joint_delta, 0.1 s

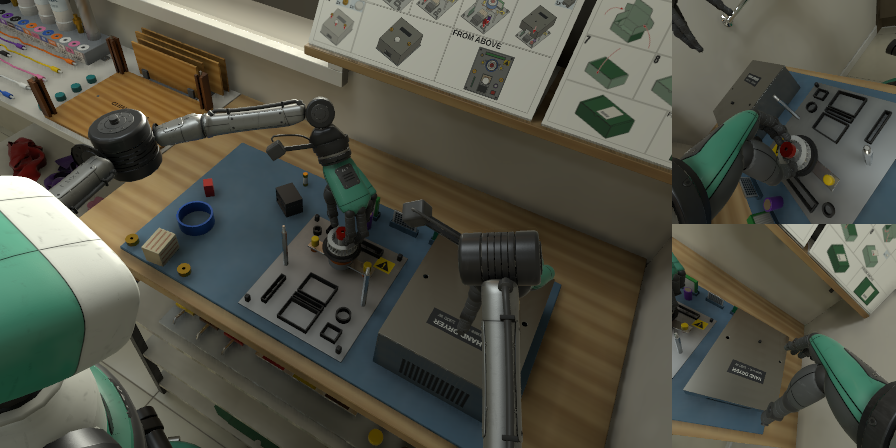R joints 128 54 -91 96 87 -77 33, 581 -207 259, 0 -1 -100, 98 19 0, 96, tips 15 -12 123, 21 106 124, 4 106 125, -13 107 122, -28 104 102. L joints 102 33 -82 68 119 -79 -60, 589 98 108, -1 1 -100, 6 100 1, 33, tips 15 -23 125, 24 -71 125, 7 -71 125, -10 -40 66, -21 -39 59. Torso joints 187. Base. Camera 179 -357 811, 44 50 -75, 78 -62 4

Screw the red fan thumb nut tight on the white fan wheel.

Rt500500500i500500500r500500500 L524588461667390660823499t500501500i500499500m500500500r500500500l500500500 B500500500
